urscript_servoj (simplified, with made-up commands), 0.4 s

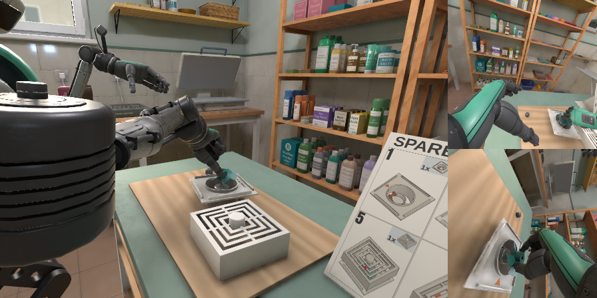R joints -41 85 44 133 57 -45 -12, 475 -308 100, 46 -35 -82, 62 78 2, 11, tips 15 29 125, 15 66 125, 7 44 67, -10 42 59, -22 41 54. L joints 52 16 -15 120 53 -88 59, 491 7 299, -2 -78 -63, -99 11 -11, 96, tips 15 12 123, 21 -106 124, 4 -106 125, -13 -107 122, -28 -104 102. Torso joints 239. Camera 18 -710 338, 73 62 -28, 65 -76 1
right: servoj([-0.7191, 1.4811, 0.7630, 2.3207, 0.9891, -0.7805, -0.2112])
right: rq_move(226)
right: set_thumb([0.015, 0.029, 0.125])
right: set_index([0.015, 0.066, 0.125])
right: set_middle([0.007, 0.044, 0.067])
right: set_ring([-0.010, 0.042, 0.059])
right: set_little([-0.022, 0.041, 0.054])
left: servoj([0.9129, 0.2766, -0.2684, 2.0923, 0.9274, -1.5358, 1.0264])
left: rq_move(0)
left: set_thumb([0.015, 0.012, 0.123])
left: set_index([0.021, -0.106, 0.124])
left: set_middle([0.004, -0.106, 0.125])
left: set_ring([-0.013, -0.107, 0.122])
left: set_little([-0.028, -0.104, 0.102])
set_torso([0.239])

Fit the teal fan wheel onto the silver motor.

right: servoj([-0.7411, 1.4899, 0.7194, 2.3121, 0.9204, -0.7343, -0.1717])
right: rq_move(255)
right: set_thumb([0.016, 0.035, 0.123])
right: set_index([0.016, 0.060, 0.124])
right: set_middle([0.007, 0.044, 0.066])
right: set_ring([-0.011, 0.042, 0.058])
